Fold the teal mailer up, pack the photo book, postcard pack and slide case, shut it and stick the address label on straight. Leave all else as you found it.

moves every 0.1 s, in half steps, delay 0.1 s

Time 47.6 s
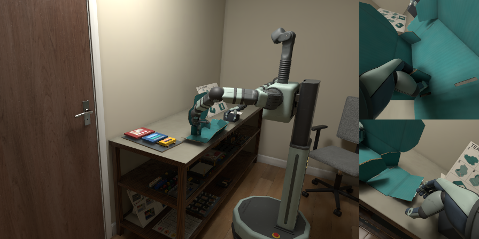C516 R604637733475593473416494555047t513510605i517569606m503570605r490570602e699561749 L532647673499600501482501402000t515473603i517464603m504465603r490466600e550560596

R509530516516502485500t500488500i500511500m500511500r500511500 L505510495
R503512505506500493500t500488499i500509500m500511500r500511500 L505504497500500500500
Rt500489498i500510498m500511499r500509499 L507496497
Rt500489496i500510496m500511497r500511497 L506490499
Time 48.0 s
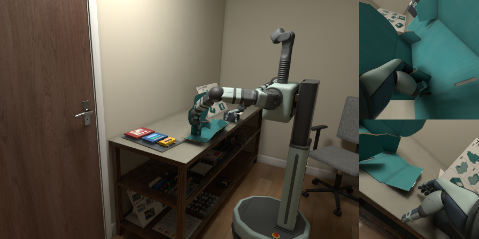C516 R607643738484597483416496555075t513495605i518584606m503583605r490583602e696561750 L532647673499600501482500402000t515473603i517464603m504465603r490466600e550559596

Rt500490495i500510495m500510496r500510496 L504490499
Rr500508497
Rt500497498 Li496522485
R500498498t502499500
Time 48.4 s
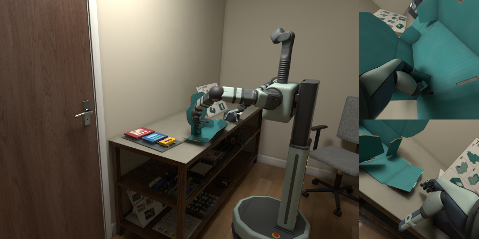C516 R607643738485597483416496555081t513483600i518595601m503596602r489596599e696561750 L532645673499600501482501402000t515473603i517464603m504465604r490465600e550558595

Rt501500500
Rt500499500
Rt499500499
hold
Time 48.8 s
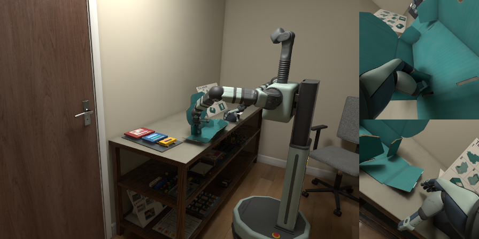C516 R607643738485597483416496555081t513483600i518596600m503596601r489597598e696561750 L532645673500600501482501402000t515473603i518463604m504465604r490465600e550558595

hold
hold
hold
hold
Li496523484m502511492r501501500
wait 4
R499500496
hold
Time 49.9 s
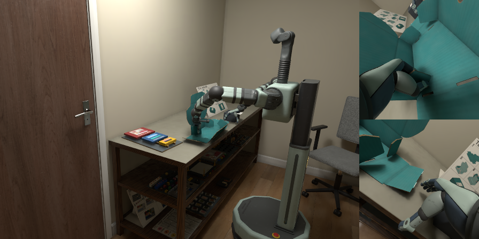C516 R607643738485597483416496555081t513483599i518596600m503596601r489597598e696561750 L532645673500600501482501402000t515473603i517463603m504465604r490465601e550558595

hold
hold
R496512501505498495500 L500508498
R489526504509496490500 L502514498
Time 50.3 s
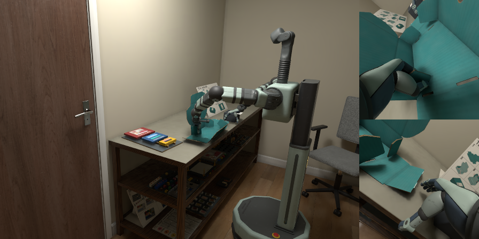C516 R607643737485597483416496555081t513483599i518596600m503596601r489597598e695561750 L532645673500600501482501402000t515473603i517463603m504465604r490465601e550558595

R487532505509494488500 L500518498
R487530503509494490500 L500518498
R487518495508496494500 L499516496500500500500
R487506485500498498500 L499516496
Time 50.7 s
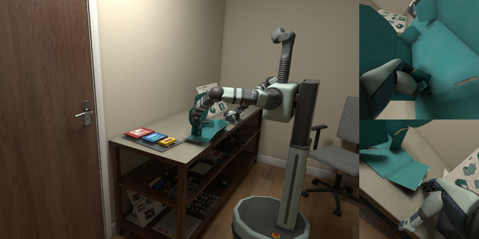C516 R605649738493599489414500551081t513483599i518596600m503596601r489597598e686560751 L533647673499600502482502402000t515473603i517464603m504465603r491466601e550559596

R489496483488500508500
R493488486476500515500
R492484488469500518500
R491482486469500518500
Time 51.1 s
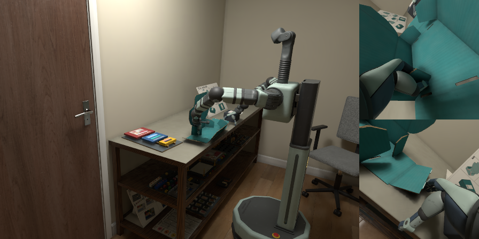C516 R603648735487597478414500551081t513483599i517596600m503596601r489597598e686561751 L533647673499600502482502402000t516473603i517464603m504465603r491466601e550559596

R483490474471500518500
R476496462476498517500
R470500450483498511500
R469494446494500507500i501499501
